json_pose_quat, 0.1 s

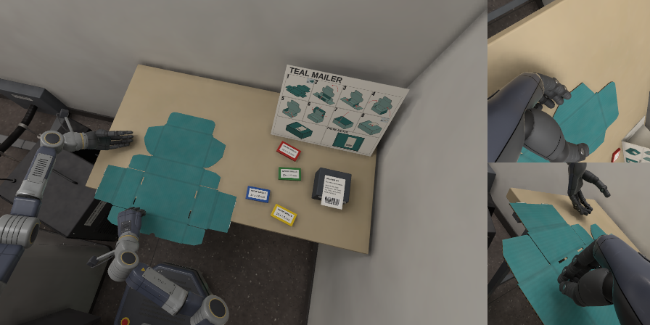R 441 68 886, 22 12 -97, 85 46 25, 0, tips 14 44 124, 21 52 126, 4 52 124, -12 51 122, -28 53 109. L 741 197 931, 34 -94 -2, -36 -15 92, 69, tips 15 -8 125, 21 -92 126, 4 -92 125, -12 -93 121, -28 -93 108. Base. Camera 421 -349 1883, 31 7 -95, 23 -97 0
{"right": {"position": [0.441, 0.068, 0.886], "rotation": [0.066, 0.507, 0.852, 0.110], "gripper": 0.000, "thumb": [0.014, 0.044, 0.124], "index": [0.021, 0.052, 0.126], "middle": [0.004, 0.052, 0.124], "ring": [-0.012, 0.051, 0.122], "little": [-0.028, 0.053, 0.109]}, "left": {"position": [0.741, 0.197, 0.931], "rotation": [0.651, 0.714, -0.018, 0.257], "gripper": 0.069, "thumb": [0.015, -0.008, 0.125], "index": [0.021, -0.092, 0.126], "middle": [0.004, -0.092, 0.125], "ring": [-0.012, -0.093, 0.121], "little": [-0.028, -0.093, 0.108]}, "base": [0.000, 0.000, 0.000]}

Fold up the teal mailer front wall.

{"right": {"position": [0.440, 0.067, 0.882], "thumb": [0.021, 0.084, 0.097], "index": [0.019, 0.026, 0.112], "middle": [0.005, 0.042, 0.119], "little": [-0.028, 0.054, 0.109]}, "left": {"position": [0.753, 0.194, 0.930], "rotation": [0.673, 0.685, 0.055, 0.274], "gripper": 0.071, "thumb": [0.015, -0.005, 0.125], "index": [0.021, -0.091, 0.126], "middle": [0.004, -0.091, 0.125], "ring": [-0.012, -0.091, 0.121], "little": [-0.028, -0.094, 0.108]}}
